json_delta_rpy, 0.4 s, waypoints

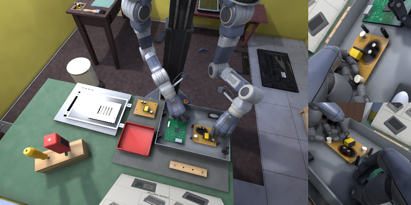R 400 51 868, 4 46 -89, 95 27 18, 13, tips 18 34 124, 24 62 125, 6 62 125, -10 40 66, -22 39 60. L 464 196 861, 0 0 -100, -78 63 0, 11, tips 18 -28 106, 18 -66 108, 6 -44 74, -10 -40 67, -21 -39 60. Base. Camera 760 -86 1576, -52 -3 -86, -8 100 1

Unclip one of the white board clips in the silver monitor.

{"right": {"position": {"x": 1.0, "y": 1.8, "z": -7.2}, "rotation": {"roll": -0.4, "pitch": 0.3, "yaw": 0.0}, "grip": 0.19, "thumb": {"thumb_x": -6.1, "thumb_y": -5.2, "thumb_z": 1.0}, "index": {"index_x": 0.4, "index_y": 0.3, "index_z": 0.3}, "middle": {"middle_x": -0.1, "middle_y": 0.1, "middle_z": 0.7}, "ring": {"ring_x": 0.0, "ring_y": 0.0, "ring_z": 0.1}, "little": {"little_x": 0.2, "little_y": 0.0, "little_z": 0.1}}, "left": {"position": {"x": 2.3, "y": 1.0, "z": 0.6}, "thumb": {"thumb_x": 0.0, "thumb_y": 0.1, "thumb_z": 0.0}, "index": {"index_x": -0.3, "index_y": -0.6, "index_z": -0.2}, "middle": {"middle_x": 0.0, "middle_y": -0.2, "middle_z": -0.4}, "ring": {"ring_x": -0.1, "ring_y": 0.0, "ring_z": 0.0}, "little": {"little_x": 0.8, "little_y": 0.0, "little_z": -0.4}}, "base": {"forward": 0.2, "left": -0.1, "turn_left": 0.0}}
